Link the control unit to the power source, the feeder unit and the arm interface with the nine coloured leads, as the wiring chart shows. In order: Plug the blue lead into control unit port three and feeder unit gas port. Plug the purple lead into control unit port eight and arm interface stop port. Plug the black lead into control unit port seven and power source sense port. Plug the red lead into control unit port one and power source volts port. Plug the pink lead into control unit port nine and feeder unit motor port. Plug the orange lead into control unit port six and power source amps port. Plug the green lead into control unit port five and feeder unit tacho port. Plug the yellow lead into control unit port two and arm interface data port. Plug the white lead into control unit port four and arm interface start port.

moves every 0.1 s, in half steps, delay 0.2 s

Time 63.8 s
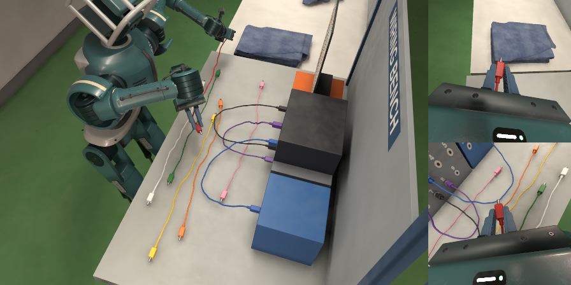C550 R489762491537564433412501452017e481686467 L526760642543562566584500446017e443716649

R560454532502458498500 L602470505500528500500
R594458537504454496500 L624474505500530500500
R612470538504454494500 L627482495500532500500
R616482538506456494500 L618490482500532500500
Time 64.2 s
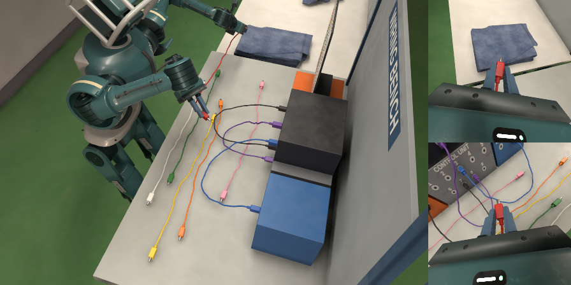C550 R498753497554564446428502430017e478679465 L543754644553562558573500432017e448715649

R618496536508460495500e506518466 L601500461500532498500
R618508536510464495500e512530471 L588508438500530498500
R612516532510470495500e513534481 L572516421500530500500
R605520525510474495500e513534489 L556520412500530500500
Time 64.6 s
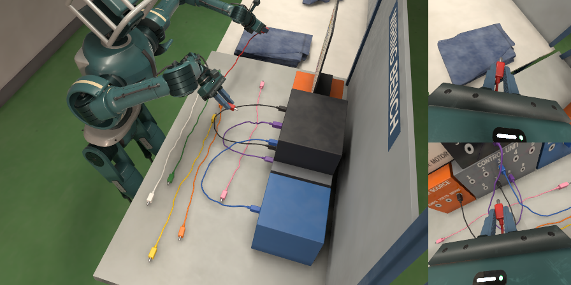C550 R526750506571564471456508411017e478680457 L570752636566562542553500415017e467712645

R589524514508482497500e511530493 L535522406500532500500
R572526505506490496500 L515522399500534500500
R560532500506494496500 L496526381498536500500
R552534500506496498500 L485528363498536500500
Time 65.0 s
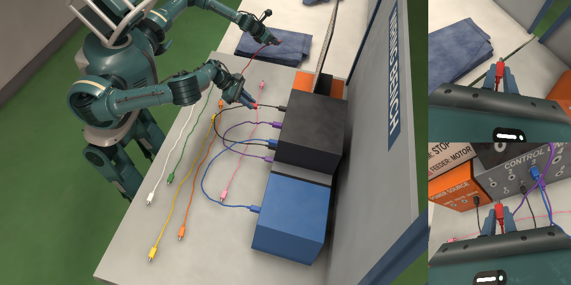C550 R544754510576563484468514406017e480685455 L578756619573562528535501406017e475712642

R544534497 L480530354500538502500e542498479
R536530494502498500500 L476530350500540502500e548498473
R528524494 L473528344498542500500e552500466
R522518494 L473528344498542500500e557502458
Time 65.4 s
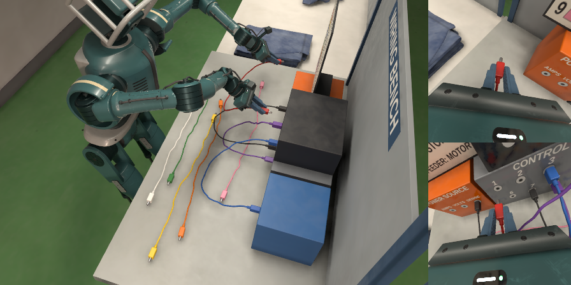C550 R554761510577563487471517406017e483692456 L576762589578562506508501400017e481712639

R519514493 L479526362500538500500
R519512493 L488526389500530500500
R516510495 L503524420498518500500
R512508497 L516522443500510500500
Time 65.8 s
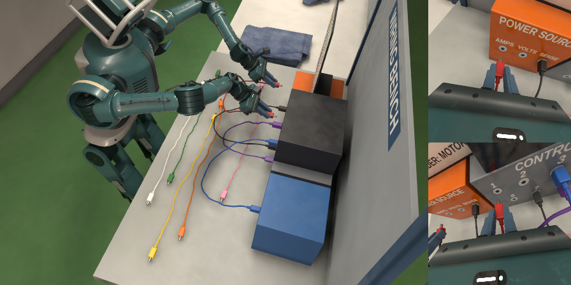C550 R559765508577563488471517406017e483696457 L572768558577562484479501402017e494712630

R508506497 L517516463500508500500
R506504498 L514510477
L509506491
R500500500 L502502496
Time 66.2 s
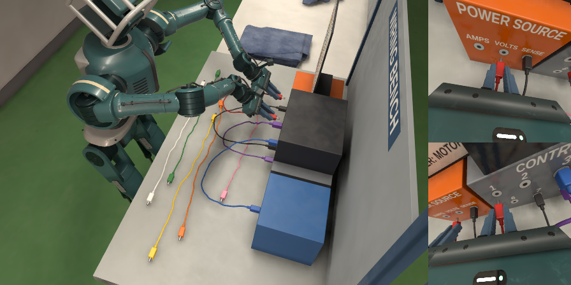C550 R562767507577563488471517406017e484698457 L575772546575562477471500404017e501715622

L500500500
hold
hold
R504498498 L502500498
R506496496 L506500496
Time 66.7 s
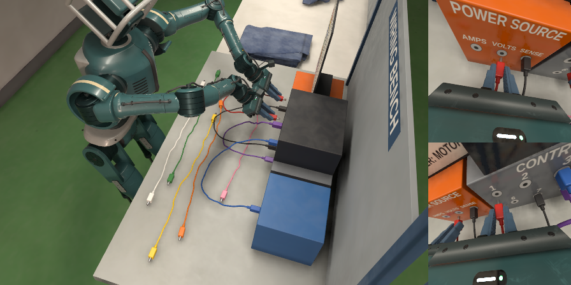C550 R562767507577563488471517406017e484699457 L575773545575562477471500404017e503715621

R510498497 L510500497
R514500497 L514498495
R510500497 L519498493
R508500497 L523498492
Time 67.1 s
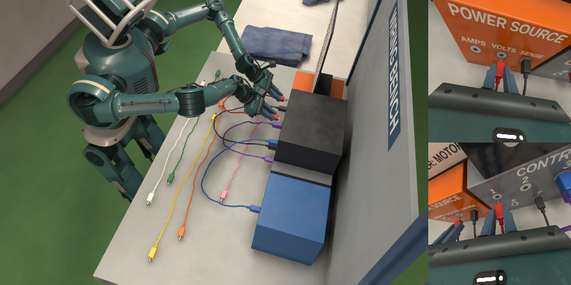C550 R564766507577563488471517406017e484699457 L577773545575562477471500404017e503715620

R510500497 L529500490
R514502497 L535500488
R521502493 L529500490
R525502492 L519500493
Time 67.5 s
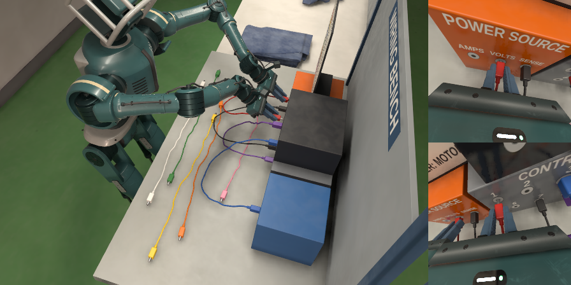C550 R566766506577563488471517406017e484700458 L581773544575562477471500404017e505715617

R529498492 L512500497
R529498490 L504500498
R529498490 L504500498
R525498490 L502500498
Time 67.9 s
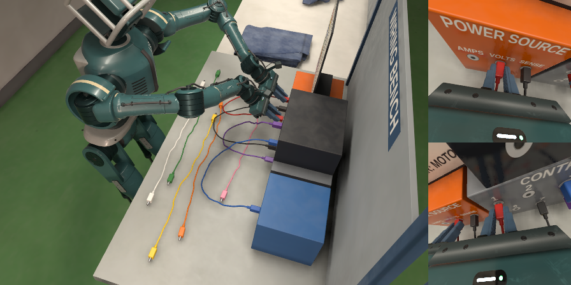C550 R568766505575565488471516406017e484701458 L582773543575562477471500404017e506715616

R510498495 L500500498
R500498498 L498500498
R498498498 L498500500
hold
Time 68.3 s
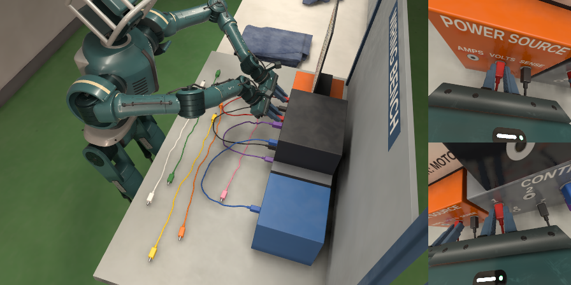C550 R569766505576564488471516406017e484701458 L582773543575562477471500404017e506715617

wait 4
L496500500
hold
hold
R498498500500500500519 L496500500500500500519
hold
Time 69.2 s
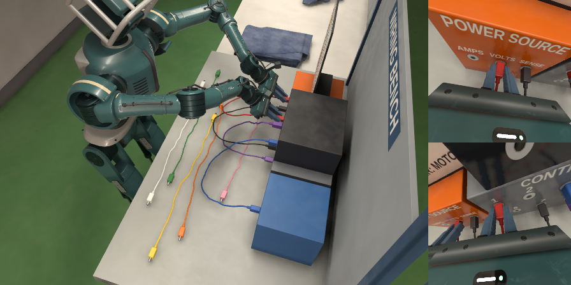C550 R569766505576563488471517406017e484701458 L582773543575562477471500404017e505715617

hold
hold
hold
hold
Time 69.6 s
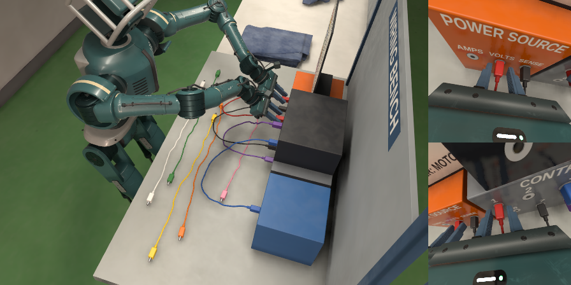C550 R569766505576563488471517406035e484701458 L581773543575561477471500404036e505715617

R490494501 L494494502
R474480504 L486488505
R454460503500502500500e491456485 L473478512500498500500
R436440500500506500500e483436481 L461470519500492500500e482482525
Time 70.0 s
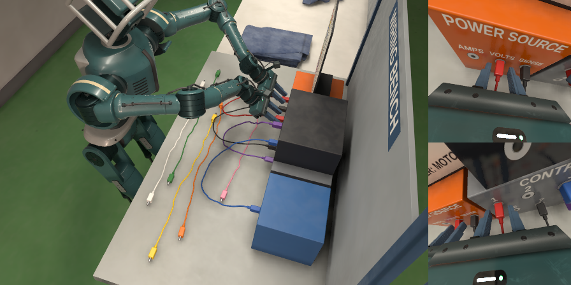C550 R566764505577563488472517406036e484699456 L580772544575562477471500404036e504715618

R431426479498516502500 L460474531500482500500
R437418450496528504500 L471488542500470500500
R443426422496542506500 L481504545500462500540
R445442402496552506500 L489512545500458500540
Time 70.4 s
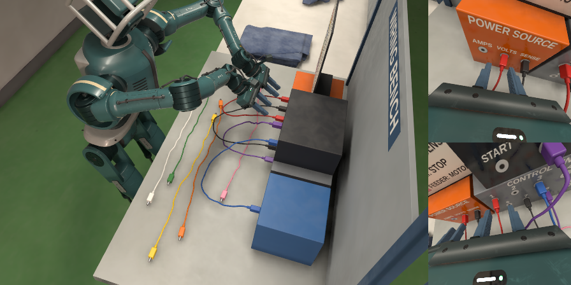C550 R553749501574563479461515409036e480685451 L572767550578562487484500401036e501713623

R441462392494556506500e478464474 L491514543500458500536
R438478387493560508500e482472477 L493514544500458500500
R436492385493562508500e486486473 L491514543502460500500
R436504387493562508500e488496469 L491514543502460500500
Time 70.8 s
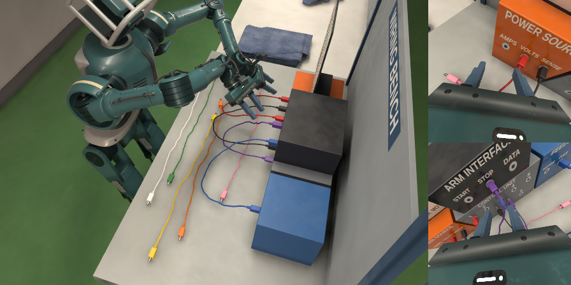C550 R540740478557565450428510431036e475677445 L569770560578562512515500401069e503715620

R435516389493560508500e490504467 L491516543500458500500
R433526391494560506500e492512463 L489516543500458498500
R435544395494558506508e499526462 L489516543500460498500
R440564406496554506500e504540464 L489516541500460500500
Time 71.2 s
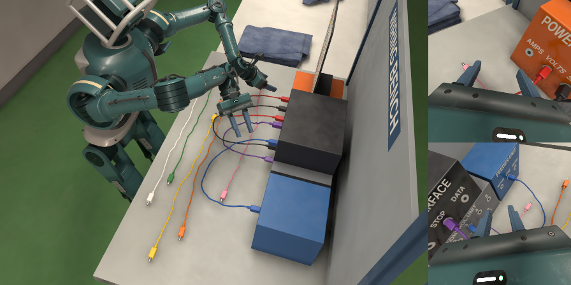C550 R526742455527564428405505468036e472677437 L567773570571562535544500410078e505717617

R451584424496546506500e510552471 L487516543500458500500
R464600443498534504500e517564481 L487516541500458500500
R476610464498522504500e521568493 L487516541502460500500
R489614483e525572510 L487518539502462500500
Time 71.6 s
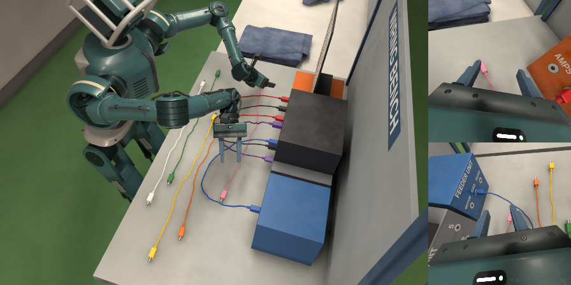C550 R516757439502562422400501499044e473684432 L564776578559561553567499426078e507719615

R498598496500502500500 L490518531500468500500
R500568500 L493516522500478500500
R500540500 L495512512500490500500
R500520500 L498510504
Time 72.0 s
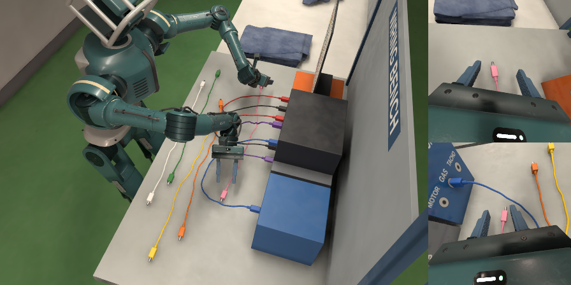C550 R514779435495561421400500506044e478699432 L562780585543561566584500446078e508721612

R500510500 L500506500
L500502498500500500500
L500500500
hold
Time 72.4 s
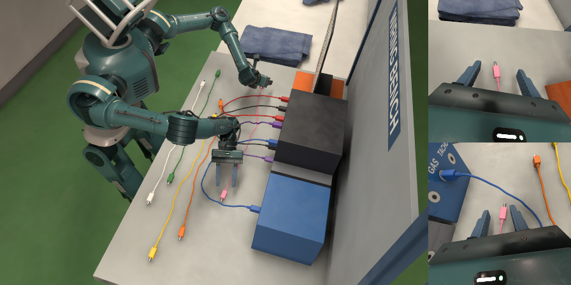C550 R514783435496562421400500506044e479703433 L561782586541561567585500448078e508722611

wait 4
L502500500
hold
hold
hold
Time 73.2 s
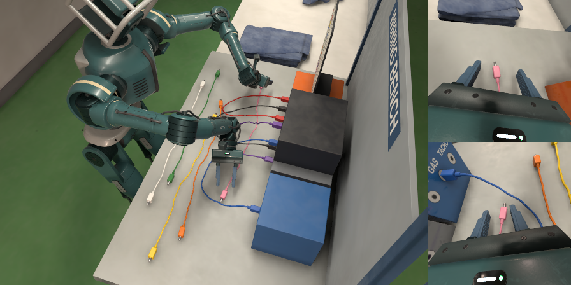C550 R514783435496562421400500506044e479703433 L562782586541561567585500448078e508722611

L500500500500500500460
hold
hold
hold
hold
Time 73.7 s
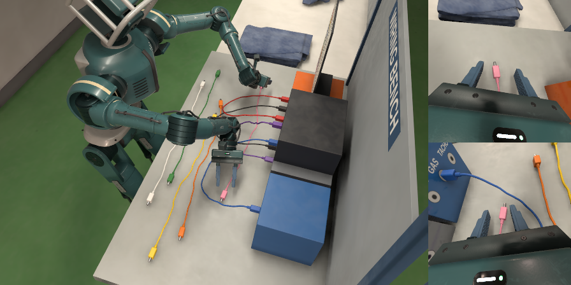C550 R514783435496562421400500506044e479703433 L562782586541561567585500448063e508722611

hold
hold
hold
R498512496500498500500 L502512504500496500500
R497532484500494500500 L507534515500492500500
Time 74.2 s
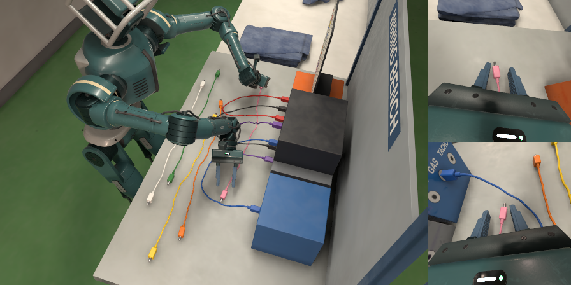C550 R514783435496562421400500506044e479703433 L562782586541561567585500448038e508722611

R495544480500494500500 L507546517500492500500
R497542488500496500500 L503546510
R498530496 L502532504500498500500
R500514500
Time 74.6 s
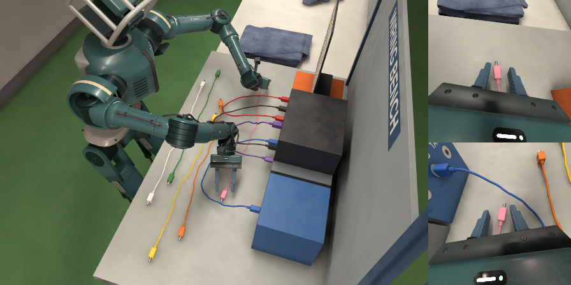C550 R513790432498561421400500502044e479708432 L563789589538561569588500452038e509726610

L500502500
R500500500
R500500500500500500460 L500500500500500500462
R500500500500500500460
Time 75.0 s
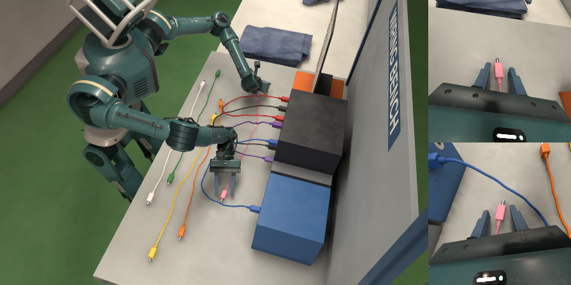C550 R513793432499561421400500502044e479709432 L563792589537561570588500453038e509727609

R500500500500500500462
hold
hold
hold
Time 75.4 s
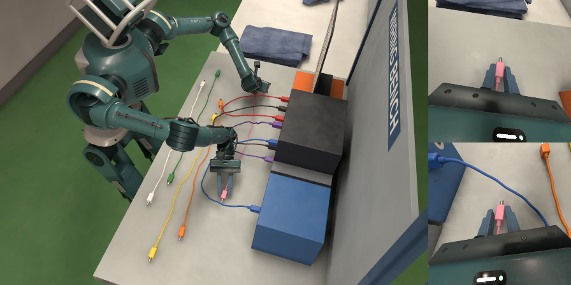C550 R513793432499562421400500502021e479709432 L563792589537561570588500453018e509727609

hold
hold
R500472504e498474500 L494470496500504500500
R497446510502498500500 L489442491498506500500
R493440512 L483436491e495466520
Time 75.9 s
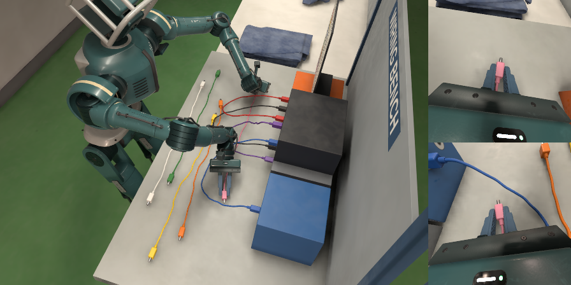C550 R513793432499561421400500502017e479709432 L563792589537561570588500453017e509727609

R489448507502500500500 L474448492
R484456505 L460462495
R476462504500500500500 L444470504500496502500
R468466504500498500500 L423474511500492500500
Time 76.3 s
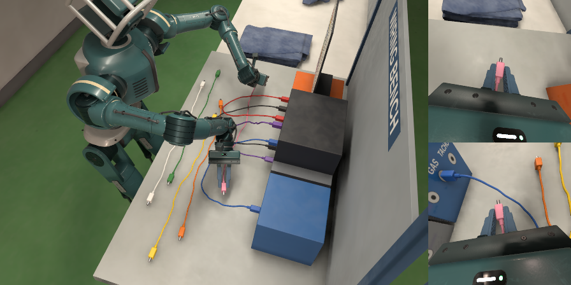C550 R512781434500563422400500501017e477700430 L559780587540562568587499450017e507721613

R462470503 L409478516502488500500e484482527
R460474499 L405484514502490500500e495458512
R460474495498498500500 L407486506500492500500e504442500
R457474479498496502500 L406490490
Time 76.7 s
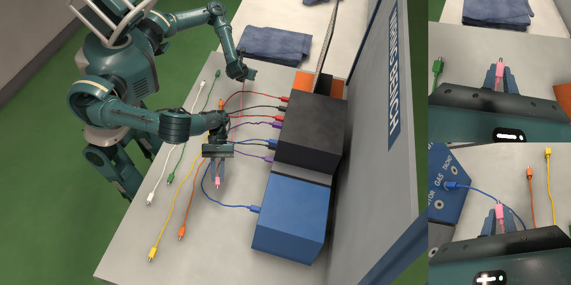C550 R504773435501563422400500500017e473693425 L541774589536562570589499455017e504716619

R455474459500494502500 L408494472
R450476434500490500500 L407496450
R450476416500488500500 L410496432
R456482411500488500500e414472432 L423494419502502502500e554468361
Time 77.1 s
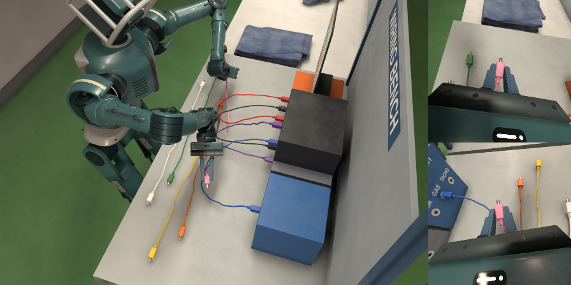C550 R495767429504563422400500495017e464686416 L520772584534563570590499457017e510706610

R464486409500488500500e405490429 L436492409502508502500e541460342
R469488404500490502500e385524416 L445488400500522500500e522444325
R467490399500490500500e368550413 L449484394500536500500e493430315
R467492399498488500500e357564426 L453482391500544502500e461418315
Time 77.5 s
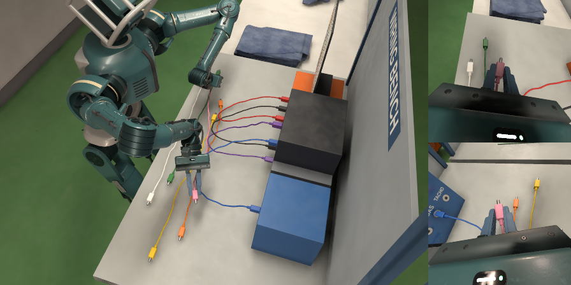C550 R487764412510563423401500487017e450683404 L506771569536562570589500454017e518700587

R471490402498488500500e350574444 L458480389500548502500e441424336
R477492402498486500500e354580464 L468480388500546502500e427436367
R483494401498484498500e363576485 L478480386500544502500e436456405
R493496401498482498500e386564500 L490480385500544500500e454476437
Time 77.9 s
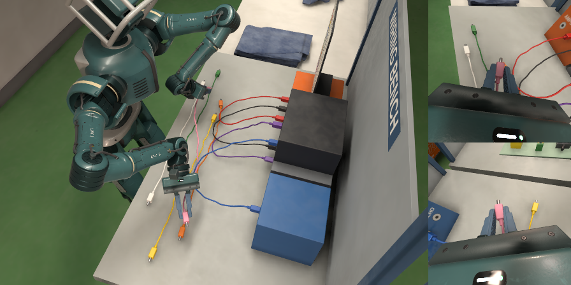C550 R480762390516563424402500479017e419696387 L497767545556562555570500429017e512685548

R504494406500480500500e413546506 L500478382498546500500
R514492419500480500500 L508480382498546500500
R520492435498480500500 L512482383498546500500
R530490446498482498500 L520484381496548500500
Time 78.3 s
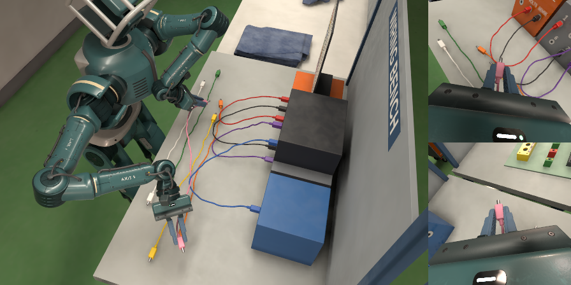C550 R478761369526563427406500467017e395710386 L494762520571562534543500410017e501678533

R535488454500482498500 L530484380494548500500e502498502
R541488463500480500500 L540488384490546501500e509500511
R542490477500480500500 L548494391490542501500
R547494509500476500500 L559508396490538501500
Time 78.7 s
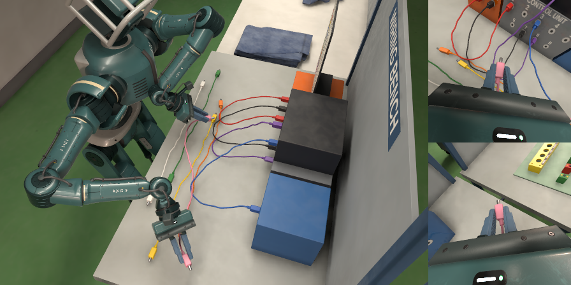C550 R485758355537563431412500453017e391711387 L500757492578562503506497400017e499676531

R555500546500470500500 L569522400490532501500
R564500583500466500500 L576536413488526501500
R567500611500464500500 L579544429490520503500e539562517
R565502631500462500500 L578546451492514503500e541566521
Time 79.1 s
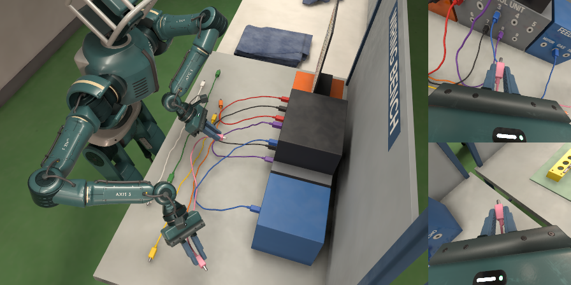C550 R494758358548563438421499438017e395709386 L511759473576562481483491402017e501679532

R562504641500462500500 L574546467494508502500
R560508650500464500500 L568544475494506502500
R562512655502464500500 L560544478e519552511
R564520647502466500500 L551538483496502500500e519556513
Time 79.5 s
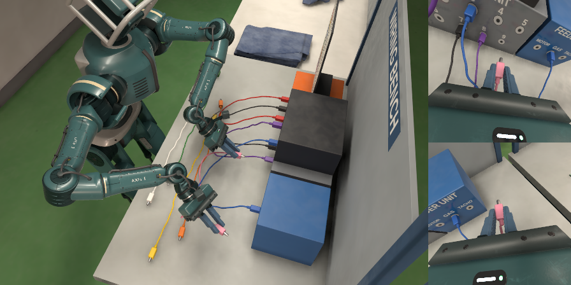C550 R508758385563562454441499419017e405706385 L528768461573562470473485405017e508691534

R567530629500470500500 L543532489498502500500e513546509
R566544597500478500500 L537526490e506530502
R562552564500484500500 L533522490
R550546530 L527518490
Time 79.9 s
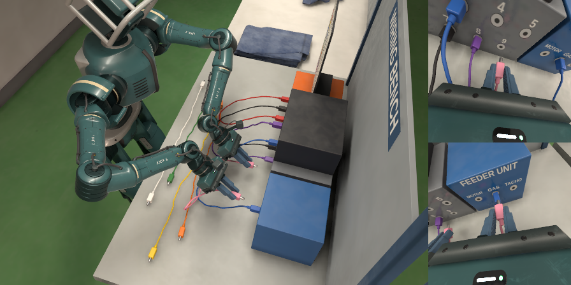C550 R524764419573563472465499406017e433704389 L541777457572561467471483406017e511703536

R540532505 L523514492e504524504
R528520494 L514510495e506526506
R519514493 L510506499e505520508
R510506497
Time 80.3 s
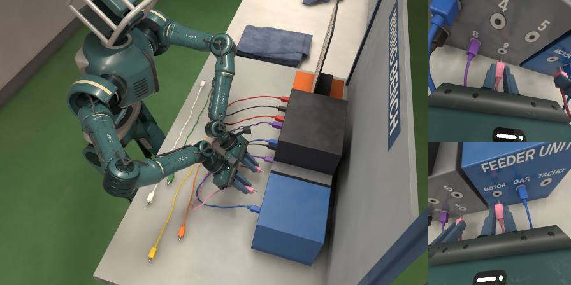C550 R534772425574563476470499405017e441707393 L546781456572561467471483406017e511706536

R504502498 L502502500
hold
R498500498502500500500
hold
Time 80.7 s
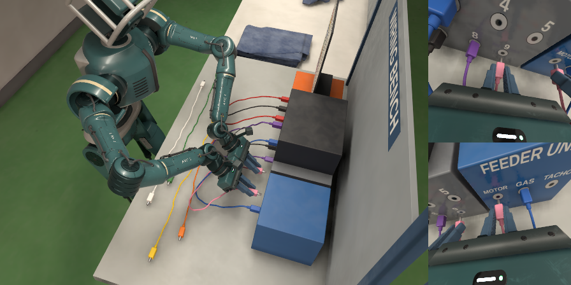C550 R537774424574563476470499405017e444708394 L547782456572561467471483406017e512709537

hold
R504500498 L500498498501502508500
R506500496 L502496496505502514500
R508500497 L510496495505500510500
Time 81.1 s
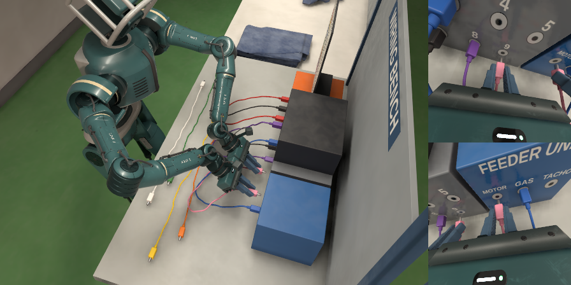C550 R536774424574563476470500405017e443708394 L547782456572561467471483406017e512709537

R510500497 L514500495502500504500
R516500495 L512502495
R521500493 L510500497
R527500492 L510500497
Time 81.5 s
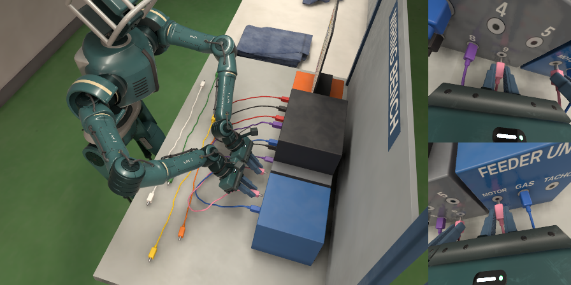C550 R539774423574563477470500405017e445708394 L549781454567567468471483406017e512709537

R535500486 L514500495
R529500488 L519502493
R519500491 L522502494
R510500495 L529502490
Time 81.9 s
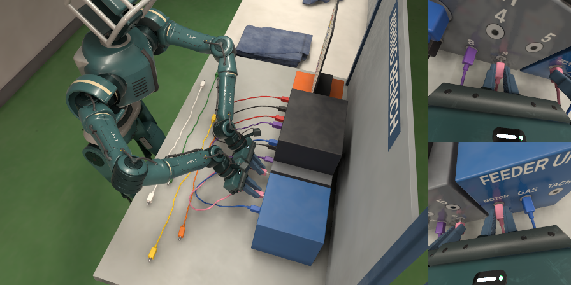C550 R542774422573564477470500405017e447708396 L551781454567567468471483406017e512709536

R504500496 L529502490
L527502492
R502500498 L518502495
L510500499
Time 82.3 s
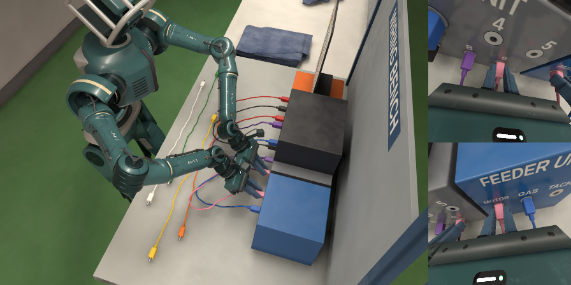C550 R542774422574563477470500405017e446708395 L554781453566568468472483406017e511710536

R498500500 L500500502
L498500502
hold
hold
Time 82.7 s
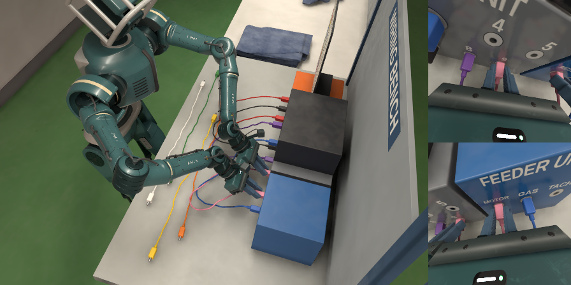C550 R542774422574563477470500405017e446708395 L554781453567567467471483406017e512710536

R498500498500500500519 L498500502500500500519
hold
L500500500
hold
